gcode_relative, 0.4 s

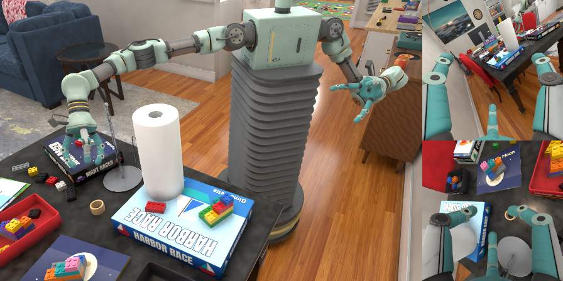R 420 -795 191, 70 2 -72, -68 -31 -67, 63, tips 0 -40 147, 34 20 147, -35 20 147. L 415 106 284, 30 -95 -7, -95 -30 4, 142, tips 0 82 147, 71 -41 147, -71 -41 147. Camera 1182 -601 749, -79 20 -57, 25 97 0

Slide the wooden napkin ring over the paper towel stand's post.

T1 G91 G1 X0.3 Y0.7 Z-35.5 A0.0 B0.0 C0.0 S64.0
T2 G91 G1 X0.3 Y-0.7 Z-35.0
